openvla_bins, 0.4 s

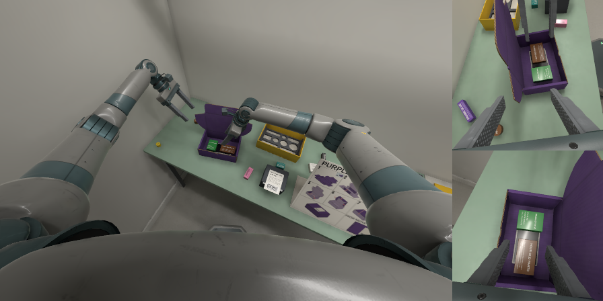R -3 -70 833, -38 39 84, 25 -83 49, 66. L -201 -205 815, 53 53 66, -24 84 -49, 84. Base. Head 3 57. Camera 807, 0 -54 -84

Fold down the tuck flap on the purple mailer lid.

108 94 75 130 118 133 132 136 120 138 123 131 128 167 128 128 128 128 128
